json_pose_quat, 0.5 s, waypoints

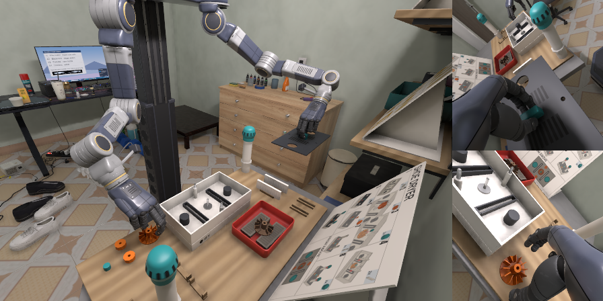R 428 -368 62, 0 0 -100, 94 34 0, 74, tips 15 2 124, 24 91 125, 6 91 126, -10 41 66, -21 39 60. L 541 295 162, 0 0 -100, 0 100 0, 9, tips 15 -35 124, 24 -59 125, 6 -59 125, -10 -41 59, -20 -38 54. Base. Camera 864 -536 529, -59 65 -48, 73 69 4
{"right": {"position": [0.428, -0.368, 0.062], "rotation": [0.002, -0.575, -0.818, 0.001], "gripper": 0.074, "thumb": [0.015, 0.002, 0.124], "index": [0.024, 0.091, 0.125], "middle": [0.006, 0.091, 0.126], "ring": [-0.010, 0.041, 0.066], "little": [-0.021, 0.039, 0.060]}, "left": {"position": [0.541, 0.295, 0.162], "rotation": [0.001, -0.002, 1.000, 0.000], "gripper": 0.009, "thumb": [0.015, -0.035, 0.124], "index": [0.024, -0.059, 0.125], "middle": [0.006, -0.059, 0.125], "ring": [-0.010, -0.041, 0.059], "little": [-0.020, -0.038, 0.054]}, "base": [0.000, 0.000, 0.000]}

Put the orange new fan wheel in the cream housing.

{"right": {"position": [0.428, -0.368, 0.055], "rotation": [0.001, -0.575, -0.818, 0.003], "ring": [-0.010, 0.041, 0.065]}, "left": {"position": [0.541, 0.296, 0.163], "rotation": [0.001, -0.003, 1.000, 0.002], "gripper": 0.000, "thumb": [0.017, -0.054, 0.118], "index": [0.022, -0.050, 0.122], "middle": [0.006, -0.049, 0.121], "ring": [-0.010, -0.041, 0.058]}}
